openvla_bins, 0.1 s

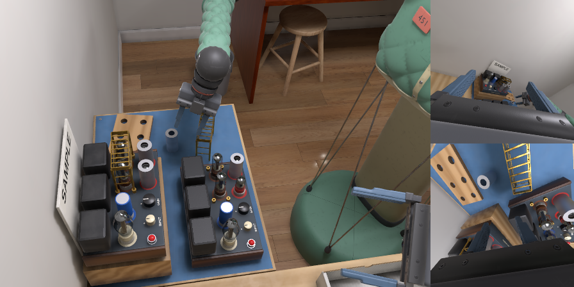R -76 -48 1142, -34 74 59, 94 32 14, 55. L 208 132 601, -96 -16 22, 21 -94 25, 110. Base. Camera 1061, 4 -62 -78

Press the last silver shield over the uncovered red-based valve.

122 118 141 114 151 148 127 128 128 128 128 128 128 255 128 128 128
